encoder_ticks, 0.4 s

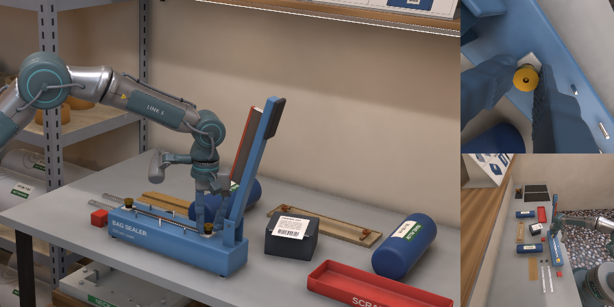R joints 57 37 78 0 65 -80, 373 -535 94, 1 0 -100, -38 93 0, 22. Torso joints 19. Base. Camera -1103 -1044 854, 90 27 -34, 31 -95 4
2702,2467,2936,2052,2785,1140,22,19,0,0,2048

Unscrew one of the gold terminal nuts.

2706,2467,2936,2052,2788,887,0,19,0,0,2048
